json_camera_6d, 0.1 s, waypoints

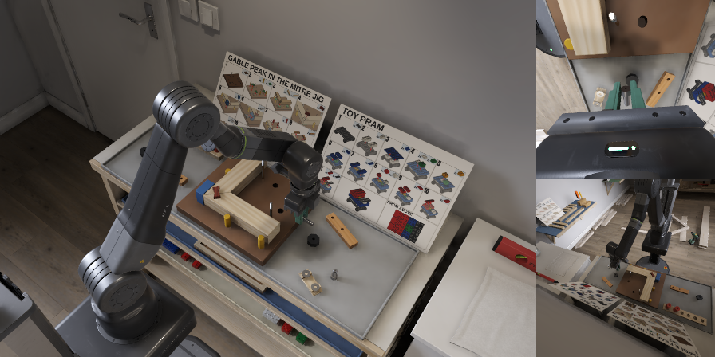R 94 107 1360, 3 67 74, 57 -62 54, 16. Base. Camera 1226, 0 -66 -75
{"arm": {"position": [0.094, 0.107, 1.360], "rotation": [-0.820, -0.410, 0.399, 0.572, -0.619, 0.539], "gripper": 0.016}, "base": [0.000, 0.000, 0.000]}

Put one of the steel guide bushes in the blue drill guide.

{"arm": {"position": [0.029, 0.064, 1.370], "rotation": [-0.818, -0.431, 0.382, 0.576, -0.616, 0.538], "gripper": 0.001}, "base": [0.000, 0.000, 0.000]}
